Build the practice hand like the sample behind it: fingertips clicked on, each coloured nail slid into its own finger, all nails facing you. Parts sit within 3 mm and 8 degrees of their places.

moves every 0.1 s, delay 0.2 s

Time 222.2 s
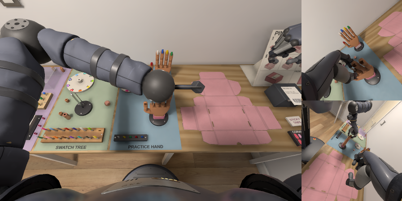C555 R602566333500600500400500508014t517526606i517567608m506543574r490540566l479539560e636539260 L507598325499600503501503400022t515471624i524435626m507435625r490460565l479461559e431539320 E500556

L480492502493508496500t500501500i499499500m500499500
L464497504487514493500e432508479
L450500505482519490500i500499500m500499500e413514463
L442501505479523489500t500501500
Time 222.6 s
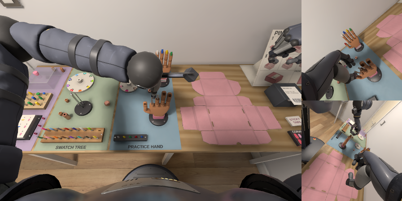C555 R602566333500600500400500508014t517526606i517567608m506543574r490540566l479539560e636539260 L501593326503600495492495400022t515472624i524435626m507434625r490460566l479461559e421538318 E500556

L440501505480524488500i500499500m500499500
L439503506484523489500
L438506505489521492500t500501500
L437508503494519494500e468508458
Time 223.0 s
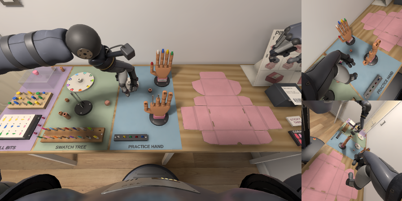C555 R602565333500600500400500508014t517526606i517567608m506543574r490540566l479539560e637539261 L477592327512593464458472414024t515473624i524434626m507433625r490460566l479461559e388545299 E500556

L437510502499516496500
L437511501504514498500
L438512500507513499500
L439512500510512500500
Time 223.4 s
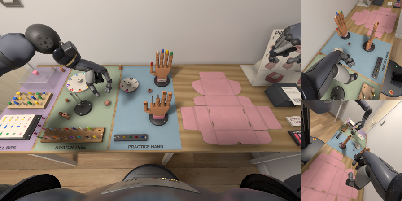C555 R602566333500600500400500508014t517526606i517567608m506543574r490540566l479539560e636539260 L450596328510589456435472429026t515474624i523433626m507433626r490460566l479461559e372550279 E500556

L439513500512510501500
L439514499514509501500
L439515499514509500500
L439516499514509500500
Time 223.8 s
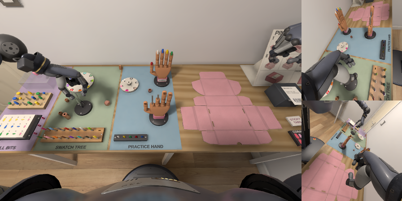C555 R602566333500600500400500508014t517526606i517567608m506543574r490540566l479539560e636539260 L422602328504595469425482437026t515474624i523433626m507433626r490460566l479461559e365552262 E500556

L440519499514508501500
L443523499514508501500
L453529500511507501500
L467533500508505501500
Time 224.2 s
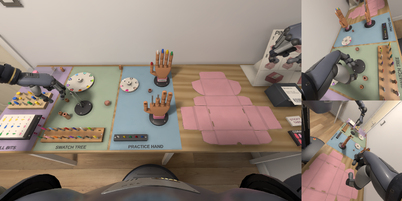C555 R602566333500600500400500508014t517526606i517567608m506543574r490540566l479539560e636539261 L396610328501599490417495444026t515474624i523433626m507433626r490460566l479461559e362550247 E500556

L482536500505503501500
L494540500
L499536500
L500524500500500500500
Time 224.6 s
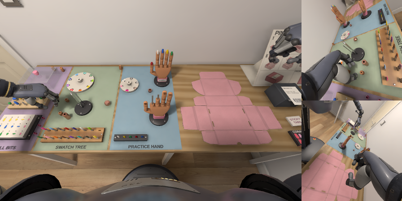C555 R602566333500600500400500508014t517526606i517567608m506543574r490540566l479539560e636539260 L384625328500600500414500449026t515474624i523433626m507433626r490460566l479461559e362551244 E500556

L500513500
L501506500
L501503500
hold
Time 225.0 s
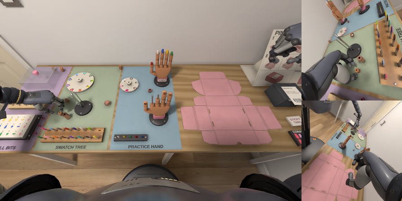C555 R602566333500600500400500508014t517526606i517567608m506543574r490540566l479539560e636539260 L383634328500600500414500449026t515474624i523433626m507433626r490460566l479461559e362553248 E500556

hold
hold
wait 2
L500506500e499498504
L499512500t500499500i500501500m500501500
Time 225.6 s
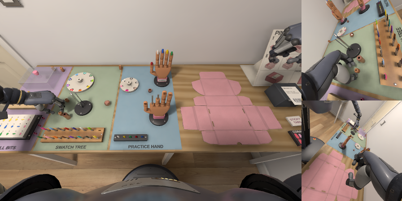C555 R602566333500600500400500508014t517526606i517567608m506543574r490540566l479539560e636539260 L384635329500600500414500449026t515474624i523433626m507433626r490460566l479461559e362554248 E500556

L499515500t500495499i500503499m500503499r500499499
L500515498t500497500i500502500m500502500r500499500
L500508500t500496499i500502499m500502499r500500499
L500502500t500501500i500499500m500499500r500500501
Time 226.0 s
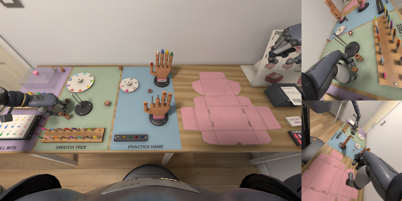C555 R602566333500600500400500508014t517526606i517567608m506543574r490540566l479539560e636539260 L383641328500600500414500449020t515470624i523435625m507435625r490460566l479461559e363555250 E500556

Lt500501500i501500500m500501500
Lt500498501i500503501m500503501
Lm500504500
Lt500496500i500505500m500505500
Lt500497500m500502500
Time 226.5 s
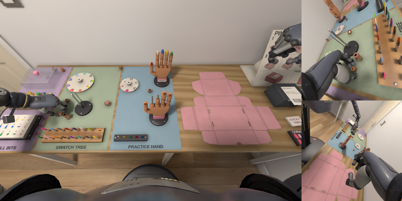C555 R602566333500600500400500508014t517526606i517567608m506543574r490540566l479539560e636539260 L383642328500600500414500449020t515470624i524436625m507436625r490460567l479461559e363555251 E500556

Lt500495499i500503499m500502499r500500498
Lt500494498i499503499m500502499r500500497l500500497
Li499503499
Lt501496499r500500497
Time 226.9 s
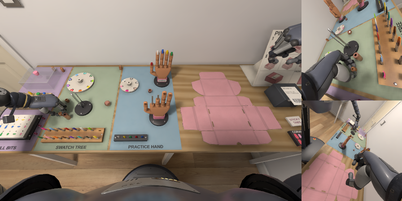C555 R602566333500600500400500508014t517526606i517567608m506543574r490540566l479539560e636539260 L383642328500600500414500449012t515467625i524440626m507440625r490460566l479461559e363555251 E500556

Lr500500497l500499498
Lr500499498
hold
L500499500
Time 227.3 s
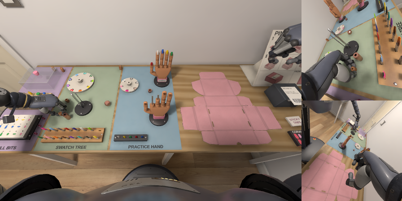C555 R602566333500600500400500508014t517526606i517567608m506543574r490540566l479539560e636539260 L383642328500600500414500449011t515466624i524440625m507440625r490460562l478460556e363555251 E500556

L500493500
L500483500i500504499r500500499
L500467500t500495499
L502453500l501500499
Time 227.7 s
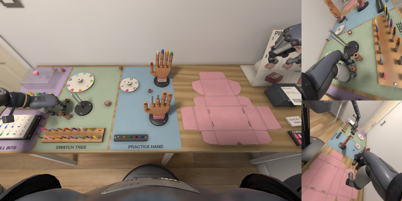C555 R602566333500600500400500508014t517526606i517567608m506543574r490540566l479539560e636539260 L383641328500600500414500449011t515466624i524440625m507440625r490459561l478460555e363555250 E500556

L508447500495498502500i499503499m500502499r500499499
L516449500490496504500t501495498
L524458501484494506500
L529469501481493507500r499500499
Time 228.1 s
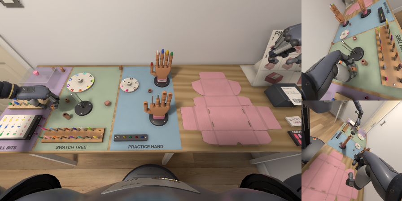C555 R602566333500600500400500508014t517526606i517567608m506543574r490540566l479539560e636539261 L385622328499600497415498448011t515466624i524441625m507440625r490459560l479460554e362551245 E500556

L524481502484494507500
L518490501489495505500
L523491500490494504500
L533488499489491505500
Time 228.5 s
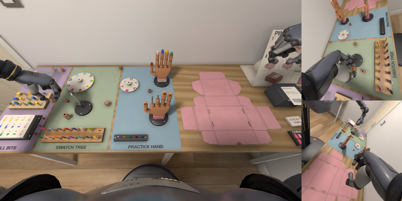C555 R602566333500600500400500508014t517526606i517567608m506543574r490540566l479539560e636539260 L395608328490596474421477444011t515466624i524441625m507441625r490459560l479460554e363551252 E500556

L547485499490488506500e506497526
L558485499493486505500e508495528
L564486499498485504500
L564487498503485503500
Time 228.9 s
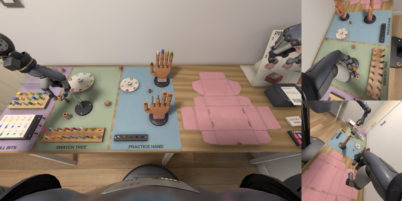C555 R602566333500600500400500508014t517526606i517567608m506543574r490540566l479539560e637539260 L409603327488590458431462439011t515466624i524441625m507441625r490459559l479460554e365551262 E500556

L564488497507484502500
L564490496509484501500
L565490497511484500500
L566490498512484501500e527492543
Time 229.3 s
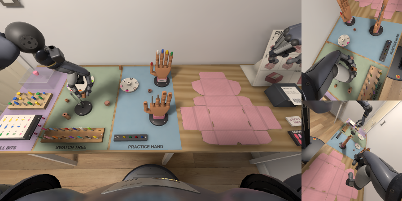C555 R602566333500600500400500508014t517526606i517567608m506543574r490540566l479539560e636539260 L437597326492591459448461424011t515466624i524441625m507441625r490459559l479460554e369550274 E500556

L566490497512484501500t502495499i499504499l500500499e538489550
L565491497512484501500e547489553
L565491497512484501500e559488554
L565491497512485501500e570487551
